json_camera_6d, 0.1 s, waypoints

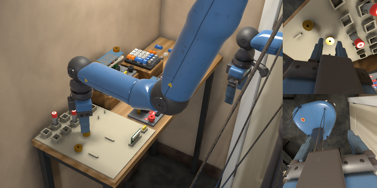R 338 -3 1326, -3 80 60, 58 -47 67, 94. L -190 103 1228, -4 80 60, -25 -59 77, 36. Base. Camera 876, 3 -80 -60
{"right": {"position": [0.338, -0.003, 1.326], "rotation": [-0.815, -0.366, 0.448, 0.578, -0.471, 0.666], "gripper": 0.094}, "left": {"position": [-0.190, 0.103, 1.228], "rotation": [-0.968, 0.118, -0.221, -0.247, -0.585, 0.772], "gripper": 0.036}, "base": [0.000, 0.000, 0.000]}

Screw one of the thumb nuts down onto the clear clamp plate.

{"right": {"position": [0.338, -0.002, 1.327], "rotation": [-0.815, -0.366, 0.449, 0.578, -0.471, 0.666], "gripper": 0.094}, "left": {"position": [-0.189, 0.107, 1.233], "rotation": [-0.968, 0.119, -0.222, -0.249, -0.585, 0.772], "gripper": 0.036}, "base": [0.000, 0.000, -0.001]}
